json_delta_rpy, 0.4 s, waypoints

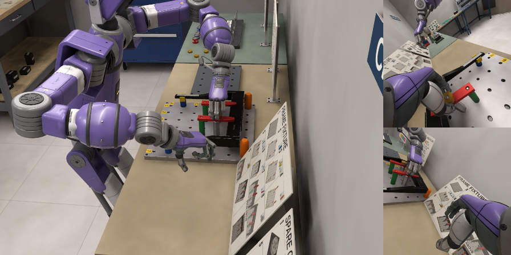R 392 -380 164, 14 10 -98, 80 57 17, 62, tips 15 8 124, 23 85 125, 6 85 126, -10 41 66. L 413 -17 103, 0 0 -100, 4 100 0, 26, tips 15 -26 125, 23 -67 125, 6 -67 126, -10 -40 66. Base. Camera 557 -1335 924, -15 82 -55, 99 14 -6

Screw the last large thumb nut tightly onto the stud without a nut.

{"right": {"position": {"x": 0.2, "y": 0.3, "z": 0.0}, "thumb": {"thumb_x": 0.1, "thumb_y": -0.2, "thumb_z": 0.1}, "index": {"index_x": 0.0, "index_y": -0.2, "index_z": 0.0}, "middle": {"middle_x": 0.0, "middle_y": -0.2, "middle_z": 0.0}, "ring": {"ring_x": 0.0, "ring_y": 0.0, "ring_z": 0.1}}, "left": {"position": {"x": 0.4, "y": 0.7, "z": 0.1}, "rotation": {"roll": 0.0, "pitch": 0.0, "yaw": -10.5}, "grip": 0.08, "thumb": {"thumb_x": 3.2, "thumb_y": -28.8, "thumb_z": -10.5}, "index": {"index_x": -1.7, "index_y": 13.0, "index_z": -3.7}, "middle": {"middle_x": -0.5, "middle_y": 14.0, "middle_z": -6.2}, "ring": {"ring_x": 0.0, "ring_y": 0.0, "ring_z": -3.0}}, "base": {"forward": -0.2, "left": 0.0, "turn_left": 0.0}}
